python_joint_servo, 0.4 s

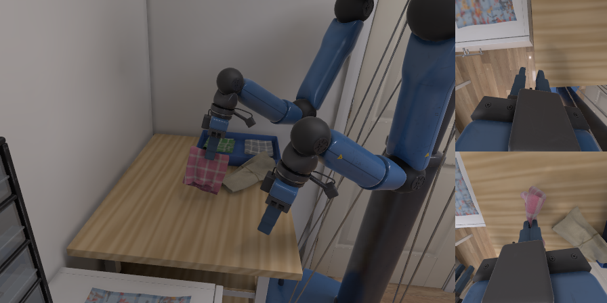R joints -30 17 103 -1 -107 30, 503 25 175, 21 10 -97, 0 -99 -11, 4. L joints 21 -14 134 6 -106 -39, 362 300 151, 26 0 -97, -33 -94 -8, 24. Torso joints 788. Base. Camera 480 828 583, -3 -90 -44, -100 0 6
right.servo_j([-0.524, 0.298, 1.796, -0.013, -1.861, 0.528])
right.gripper.move(0.004)
left.servo_j([0.362, -0.249, 2.341, 0.099, -1.850, -0.676])
left.gripper.move(0.024)
torso.move(0.788)
base.move(0.000, 0.000, 0.000)

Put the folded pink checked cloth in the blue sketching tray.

right.servo_j([-0.420, 0.199, 1.945, -0.018, -1.902, 0.433])
